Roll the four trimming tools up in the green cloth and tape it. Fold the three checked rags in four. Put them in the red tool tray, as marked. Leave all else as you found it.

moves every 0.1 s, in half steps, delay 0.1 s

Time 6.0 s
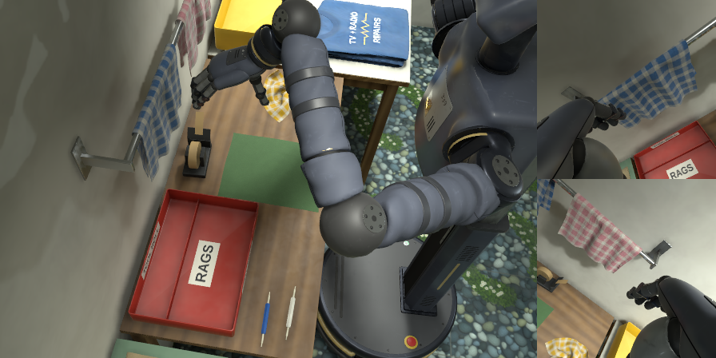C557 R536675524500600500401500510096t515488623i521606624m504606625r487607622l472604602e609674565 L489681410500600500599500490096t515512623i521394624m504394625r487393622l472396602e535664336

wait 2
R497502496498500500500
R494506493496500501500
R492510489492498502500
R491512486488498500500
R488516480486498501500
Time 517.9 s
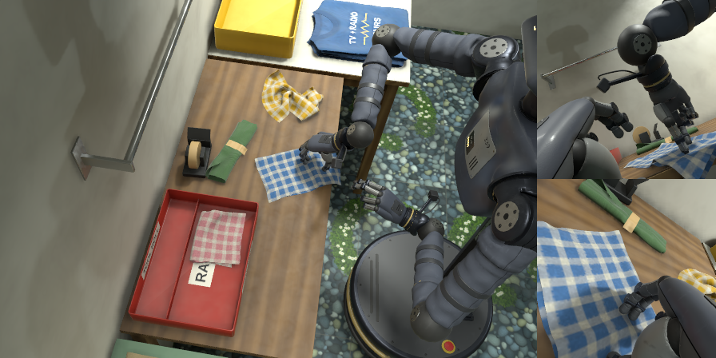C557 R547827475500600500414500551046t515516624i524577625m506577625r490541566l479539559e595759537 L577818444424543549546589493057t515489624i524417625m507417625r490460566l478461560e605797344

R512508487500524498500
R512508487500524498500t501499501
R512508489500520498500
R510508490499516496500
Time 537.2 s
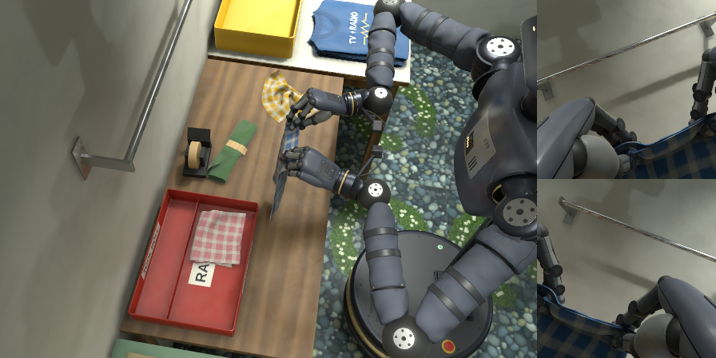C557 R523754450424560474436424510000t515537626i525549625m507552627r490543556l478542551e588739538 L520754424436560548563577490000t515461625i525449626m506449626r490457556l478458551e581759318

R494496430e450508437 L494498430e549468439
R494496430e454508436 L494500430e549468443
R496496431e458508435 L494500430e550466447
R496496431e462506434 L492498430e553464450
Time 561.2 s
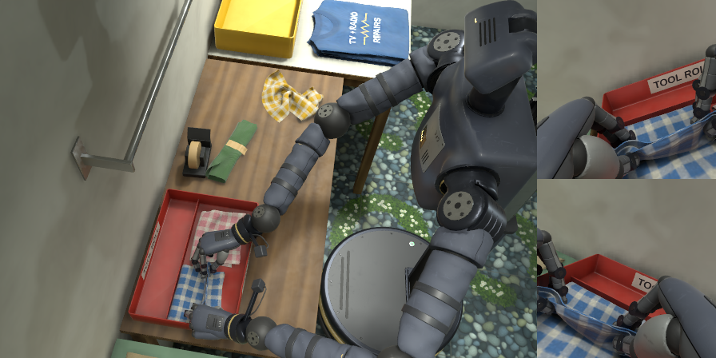C557 R469820382470586459406467500001t514537625i523551626m506555625r490542560l478540555e550764466 L468820356471588538595532497002t515461624i524445626m506445625r490458561l479461555e570752306

Rt501499499i500510499m500504500l500500502 L502500500500500498500t500505500i500495500m500495500l500500502
R502498500502500498500t501492499i500513498m500509500r500500502l500500502 L504500499500500498500t500508500i500493500m500493500r500500502
R504498499502500498500t500497500i501504499m500502500r500500502 L502498500500500498500t500503500i500498500m500497500r500500502
Rt500493500i500505500m500506500r500500502l500500502 L502498502499500496500t500506500i500495500m500495500r500500502l501500502
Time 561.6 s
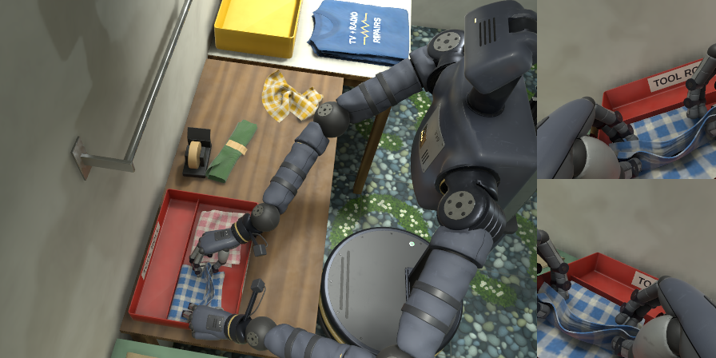C557 R469819382471587460405469500015t515533624i523563625m506562625r490541563l478540557e550764466 L468820356472588538595531497016t515468624i524438626m506438625r490459563l478461557e569752305

R502500500499500496500i500503500m500505500r500500502 L502500502t500503500i500497500m500497500r500500502
R502500500t500494500i500505500m500506500 L502500500502500498500t500506500i500495500m500495500
Rr500499501 L502500500502500498500t500504500r500501501l500500501
Rr500499501l501499501 L502498500
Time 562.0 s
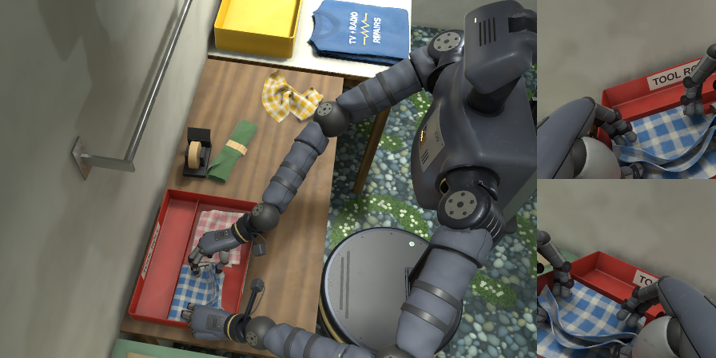C557 R470819382473587459404471500026t515526624i524568625m506568625r490541565l478540559e550764466 L468820356474589538596529497026t515474624i524433626m506433625r490459565l479461559e568750305

hold
hold
hold
R504498501502500498500 L504498499500500498500i500499500m500499500
R508494500501500496500t500498500i500501500m500502500 L508494498t500501500i500498500m500498500
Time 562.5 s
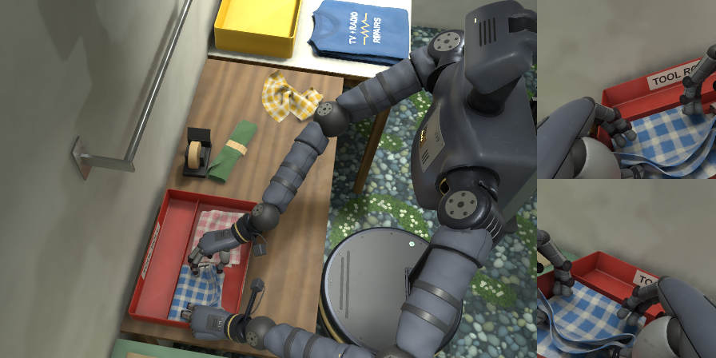C557 R470819382473587459404471500029t515525624i524569625m506569625r490540566l479539560e550764467 L469820356475589538596529497029t515475624i524432626m506431625r490460566l479461559e568749305

R515488501499500496500 L514486497499500496500
R520484500499500494500t500497500i500502500m500502500 L520482496499500494500t500502500i500498500m500498500
R525478503501500494500 L524476497
R525472503501500496500i500502500m500502500 L526474497499502496500t500502500i500498500m500498500
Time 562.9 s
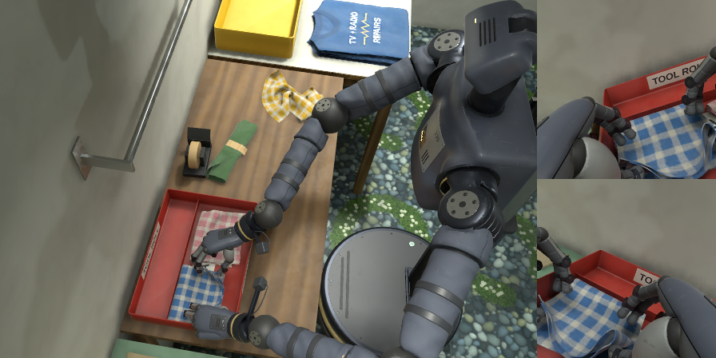C557 R473817382477588459403475500033t515523624i524570625m506571625r490540566l479539560e549763469 L472817355477590538597526497033t515477624i524429626m506429625r490460566l479461559e569746303

R526470505m500501500e490488529 L524468497m500499500
R524468509500502500500t500498500i500502500m500502500 L520464496500502500500t500502500m500499500
R523468512m500501500 L520468496500502502500i500499500m500499500
R523468512500502502500m500501500 L518468498t501502500i500499500
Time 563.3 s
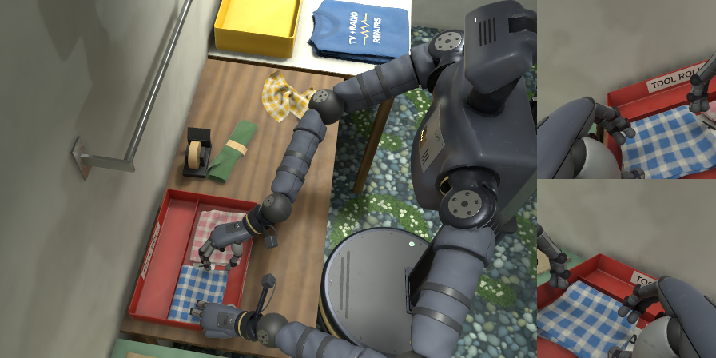C557 R479810384477589460403475501036t515521624i524573625m506573625r490540566l479539560e547761475 L477811354478590538597525496036t514478624i524428626m506428625r490460566l479461559e573740300

R521470514m500501500 L516468499501502504500m500499500
R519470514500502502500t500499500i500501500 L514468499501504504500t500502500i500499500m500499500
R518472517501502504500i500501501m500501500 L515470501501504504500t500501500m500499500
R520472518t500498501i500502501m500501500e493490526 L513470501501502504500t500501500i500498500m500498500
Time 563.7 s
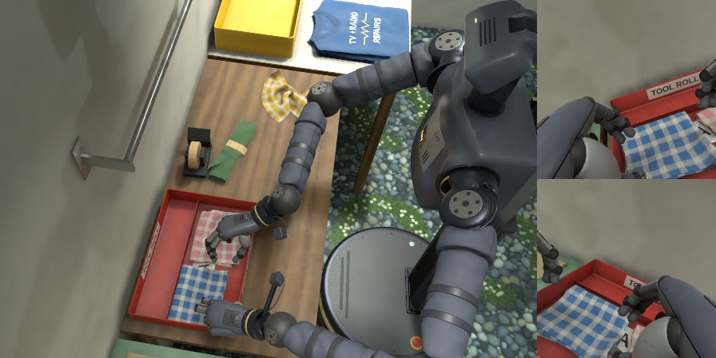C557 R483804387475588461404474502039t515520624i524574625m506574625r490540566l479539560e546761481 L480804353477589539596527494039t515480624i524426626m506426625r490460566l479461559e577736297

R519472521501502504500m500501500 L513474501501502504500t500501500m500499500
R517472521m500501500 L513474501501502506500t500502500m500499500
R517474523503500504500t500499500m500501500 L511472502501502506500
R517474525503500504500i500501500m500502500 L511472502501502504500i500499500m500499500
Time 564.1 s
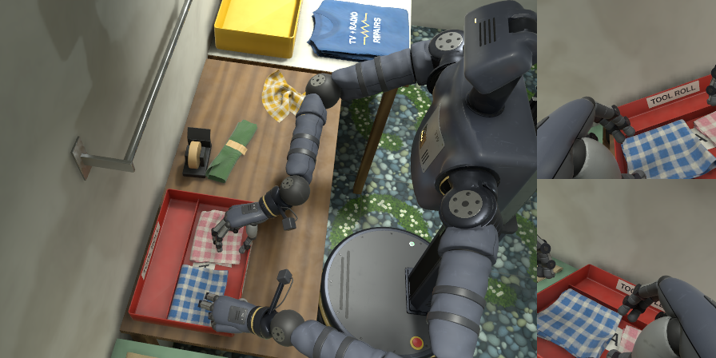C557 R487798391472588461404471503042t515518625i524575626m506575625r490540566l479539560e545759487 L482798354474588540595531493042t515482624i524425626m506425625r490460566l479461559e581734295

R518474527501502504500m500501500 L509474504499502504500m500499500
R514474530t500499500i500502500m500501500 L511476504501502504500t500501500i500498500m500498500
R514474530502502502500e498486529 L509476504501502504500
R515476532503502504500t500498500m500501500e498484529 L507476505501502506500t500502500
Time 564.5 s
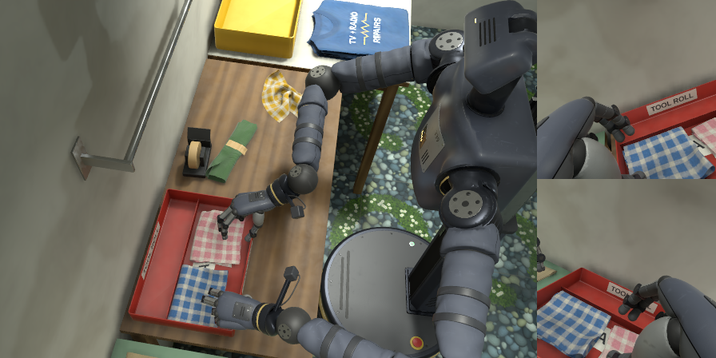C557 R490792397470588463405469504044t515517625i524577626m507576625r490540566l479539560e545758493 L484792354472587540594534492045t515483624i524423626m506423625r490460566l479461559e584732294

R512478530t500499500 L505480505t500501500
R510482527500502502500 L503484505501502504500
R506488521 L501486504
R504494511 L500492502
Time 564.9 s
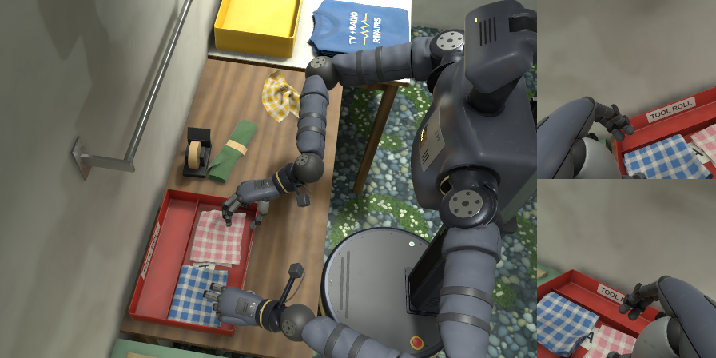C557 R493788403467587464406467505046t515516625i524577626m507577625r490540566l479539560e545756500 L485788355470586541592537491046t515484624i524423626m506423625r490460566l479461559e587730293

R501498506
R500498502
hold
hold
R504498507 L503500505498502500500
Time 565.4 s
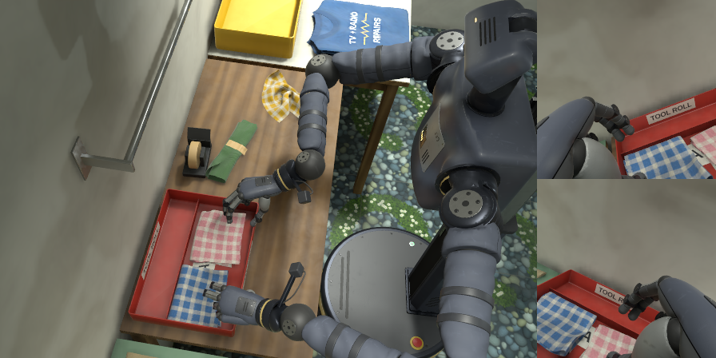C557 R493787404467587464406467505046t515516625i524577626m507577625r490540566l479539560e545755501 L485788355470586541592537491046t515484624i524423626m506423625r490460566l479461559e587730293

R506498519502500500500 L506498511
R512494538 L511496522498504500500
R516492556504500499500e509488553 L515494534498506498500
R521490571e514482567 L519492543496506499500
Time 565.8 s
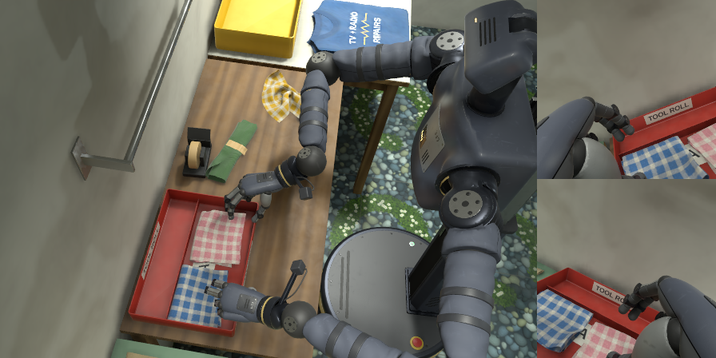C557 R495787410467588465406467505046t515516625i524577626m507577625r490540566l479539560e546754508 L487787359471587540592537488046t515484624i524423626m506423625r490460566l479461559e586730294

R522488579504500499500e522484575 L520492549496508499500
R525488583504500499500e528484578 L523494550496508499500
R525488583506500499500e532482577 L523494550496508499500
R525490583e536480576 L523494550496508499500
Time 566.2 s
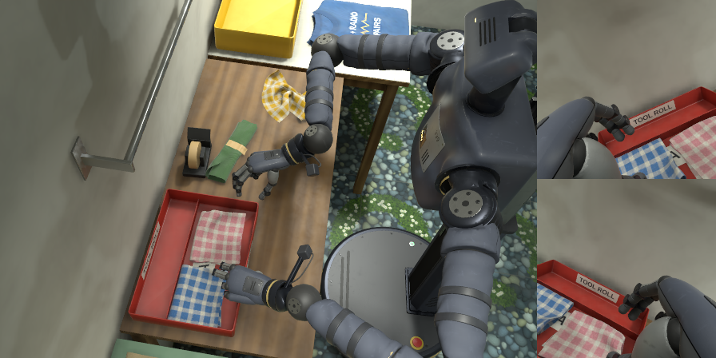C557 R499784424468589467406467504046t515516625i524577626m507577625r490540566l479539560e550752520 L491786367473588539592536483046t515484624i524423626m506423625r490460566l479461559e585731294

R523490583504500499500e542478575 L521494551496508499500e478502504
R523492583504500499500e548480574 L521494551496508499500
R523492583506500499500e551476571 L519494551494508499500
R525494583505500497500e557478568 L521496553493508497500
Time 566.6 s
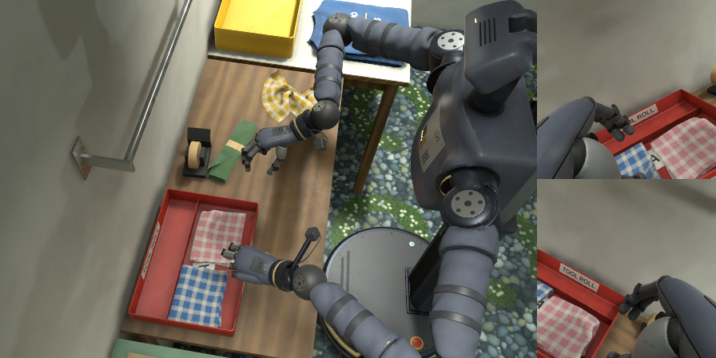C557 R505782445468590471406467503046t515516625i524577626m507577625r490540566l479539560e562746540 L496785379476590538591534475046t515484624i524423626m506423625r490460566l479461559e580732296

R525494583504500497500e563474567 L521496553495508497500
R525496583504500499500e568474562 L521498551496508499500
R525498583504500499500e574472560 L519498551496508499500t500501500
R525498583506498499500 L519498553496510499500
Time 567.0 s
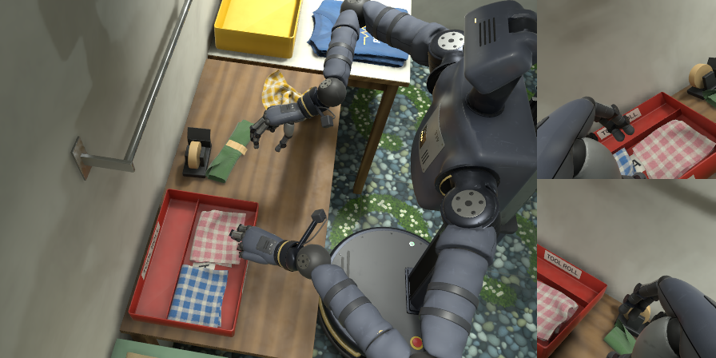C557 R509781460469591473405468502046t515516625i524577626m507577625r490540566l479539560e572742550 L500784389479591535590532470046t515484624i524423626m506423625r490460566l479461559e575734298

R523498583506496499500 L520498555496512499500i500499500m500499500
R523498583508494498500 L520500555494512501500
R525500583507494496500 L520500555494512501500
R525500581507492496500 L519500553494514499500
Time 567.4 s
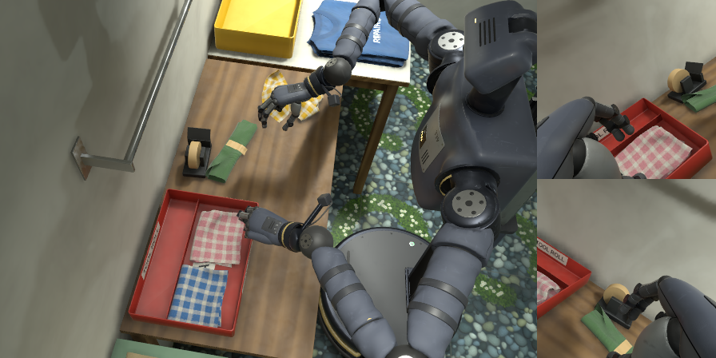C557 R515781478470593477405469498046t515516625i524577626m507577625r490540566l479539560e590736561 L504784400482593534587531461048t515484624i524422626m506422625r490460566l479461559e568737302

R525500583508492498500 L519500553494514499500
R525500583508492498500 L518500556494514501500
R525500583508492498500 L518500558496514501500t500501500i500499500m500499500
R523502583508492498500 L518500558496514501500
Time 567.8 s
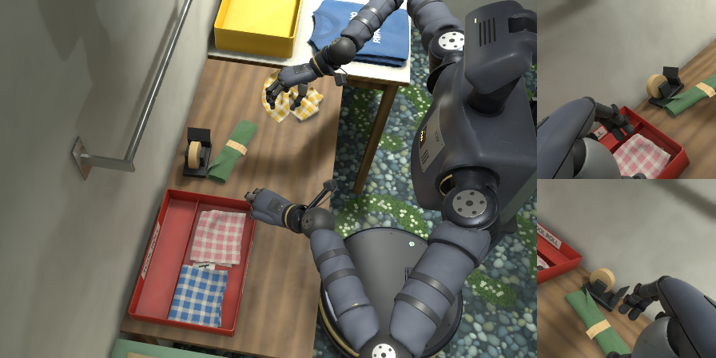C557 R520781496473594480405471491046t515516625i524577626m507577625r490540566l479539560e610730567 L508784412485594531583529451048t515484624i524422626m506422625r490460566l479461559e559740308

R523502583508492498500 L518500556494512501500e457504539
R525502583507492496500 L518500556494512499500
R525504583507492496500 L518500558494514499500
R525504583508492498500 L518502558494514501500
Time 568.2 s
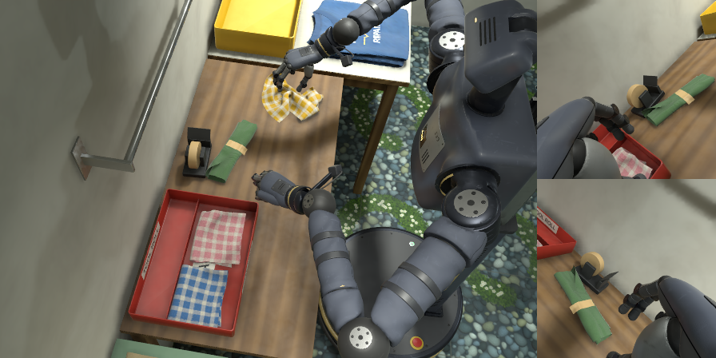C557 R526782516476596484405473483046t515516625i524577626m507577625r490540566l479539560e630723567 L512784426489595528577526442049t515485624i524421626m506421625r490460566l479461559e548742319

R525504583508492498500e554488493 L518502558494514501500t500501500i500499500m500499500
R525504581508492498500 L518502560496512501500
R525504581508492498500 L516502560496512501500
R527506582508492498500 L516502560494514499500e464500554
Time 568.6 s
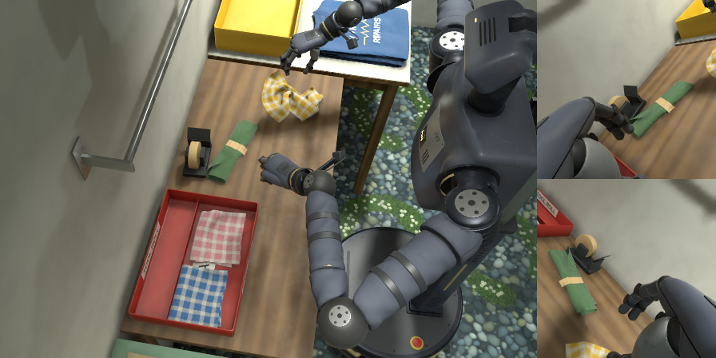C557 R531782531477597488406475477046t515516625i524577626m507577625r490540566l479539560e638721566 L516785436490596526571525434051t515486624i524421626m506420625r490460566l479461559e542743327

R527506580508490498500 L516500558494514499500e465492556
R523506573508492498500 L515500554496512501500e472496551
R519506561506492499500 L514502546496510501500e479500545
R515506542 L509502533498508500500e486502533
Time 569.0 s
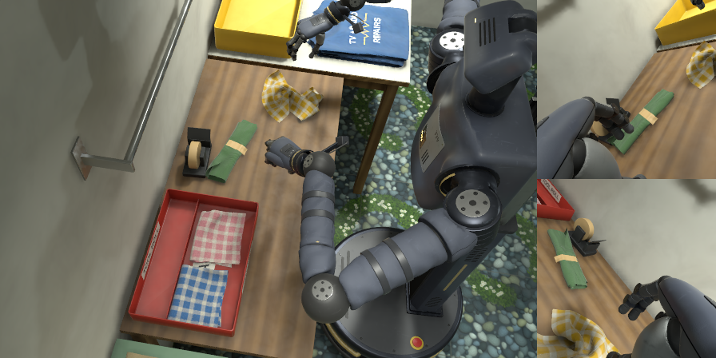C557 R536784548479597492407477471046t515516625i524577626m507577625r490540566l479539560e644720564 L519785449493597523564522427051t515486624i524420626m506420625r490460566l479461559e535743338

R510502527504498499500 L504502520498504500500e490498522
R504500511
L502498502
hold
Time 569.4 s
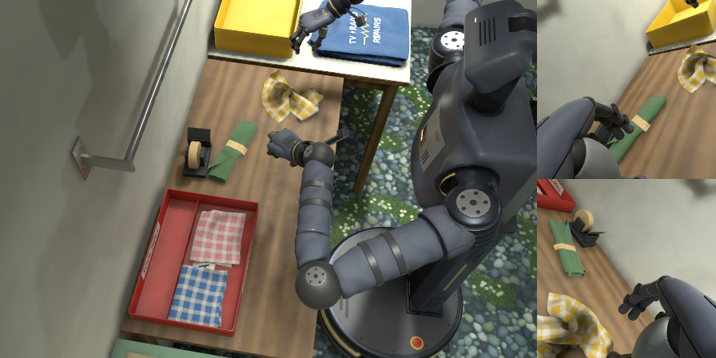C557 R538784555480598494408479468046t515516625i524577626m507577625r490540566l479539560e646721563 L521786454493598521562521424051t515486624i524420626m506420625r490460566l479461559e533743344

hold
R498502500500502498500
R496502503500506498500
R493502506500514498500
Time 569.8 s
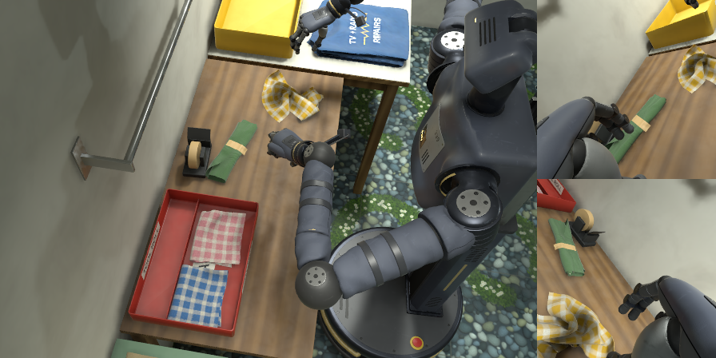C557 R538785555480598494407479468046t515516625i524577626m507577625r490540566l479539560e645721564 L521785454493598521562521424051t515486624i524420626m506420625r490460566l479461559e533743344

R491504508502522498500
R489506508501528496500
R488508509501530496500
R486508509501532496500
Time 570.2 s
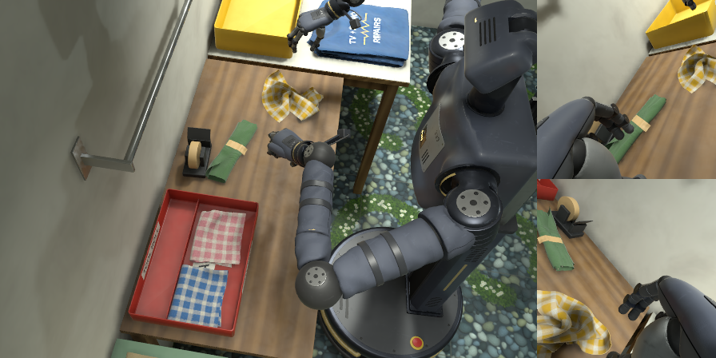C557 R537786557482598497403482482046t515516625i524577626m507577625r490540566l479539560e644719564 L521785454493598521562521424051t515486624i524420626m506420625r490460566l479461559e533743344

R486508509502532498500
R488510509502532498500
R488510509501532496500
R486510509501532496500
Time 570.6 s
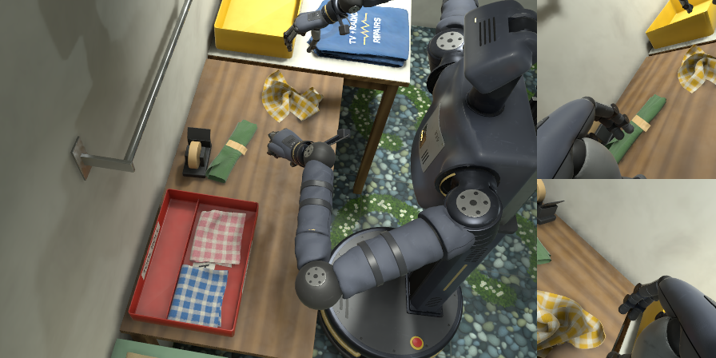C557 R534788559484599502401484504046t515516625i524577626m507577625r490540566l479539560e641718565 L521785454493598521562521424051t515486624i524420626m506420625r490460566l479461559e533743344

R486510509501534496500
R486512509502534498500
R486512509502532498500t500501500i500499500m500499500
R485512507501532496500
